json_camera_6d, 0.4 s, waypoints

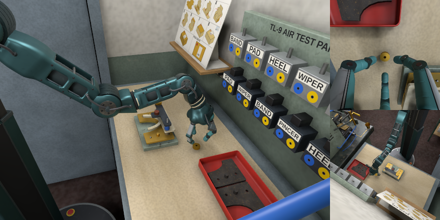R 130 107 865, -1 82 58, -97 -14 18, 47, tips 0 -32 153, 28 16 153, -28 16 153. Base. Camera 655, 1 -82 -57
{"arm": {"position": [0.130, 0.107, 0.865], "rotation": [-0.230, 0.561, -0.795, -0.973, -0.142, 0.181], "gripper": 0.047, "thumb": [0.000, -0.032, 0.153], "index": [0.028, 0.016, 0.153], "middle": [-0.028, 0.016, 0.153]}, "base": [0.000, 0.000, 0.000]}

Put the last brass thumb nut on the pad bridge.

{"arm": {"position": [0.129, 0.144, 0.890], "rotation": [-0.231, 0.561, -0.795, -0.973, -0.141, 0.183], "gripper": 0.047, "thumb": [0.000, -0.032, 0.152], "index": [0.027, 0.016, 0.152], "middle": [-0.027, 0.016, 0.153]}, "base": [0.000, 0.000, 0.000]}
